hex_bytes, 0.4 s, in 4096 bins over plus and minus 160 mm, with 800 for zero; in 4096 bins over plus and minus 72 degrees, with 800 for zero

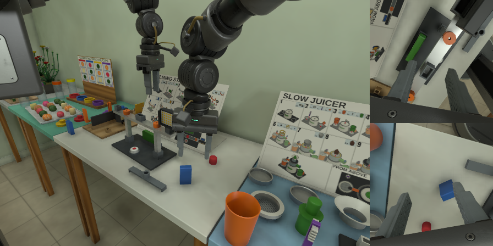R 32 285 442, 0 100 -1, -99 0 15, 60. L -113 173 681, 1 100 -1, -36 0 -93, 42. Base. Camera 448, 1 41 91, 100 -2 0

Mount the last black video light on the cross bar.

5A4913A518087F96FE74E40D5548E480A7FB54788C800800800
